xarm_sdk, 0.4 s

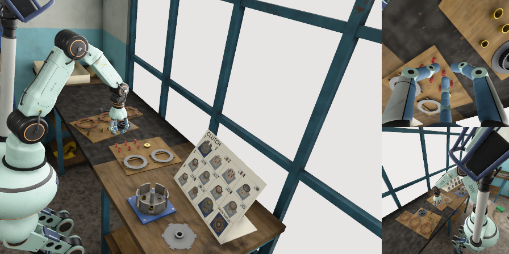R 401 106 88, -1 -1 -100, 90 44 -1, 26, tips 0 -21 147, 18 10 146, -18 11 146. Base. Camera -160 -1184 922, 56 68 -48, 81 -57 15
arm.set_servo_cartesian([400.6, 106.2, 87.8, -179.2, 0.3, 115.8])
arm.set_gripper_position(157)
arm.move_thumb(0.0, -21.1, 146.7)
arm.move_index(18.1, 10.4, 146.0)
arm.move_middle(-18.5, 10.7, 146.3)
base.move(0.0, 0.0, 0.0)

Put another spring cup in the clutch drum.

arm.set_servo_cartesian([415.7, 197.6, 73.7, -179.6, 0.1, 110.7])
arm.set_gripper_position(158)
arm.move_thumb(0.0, -20.3, 146.5)
arm.move_index(18.2, 10.5, 146.0)
arm.move_middle(-17.7, 10.1, 146.7)
base.move(-0.1, -0.2, 0.0)
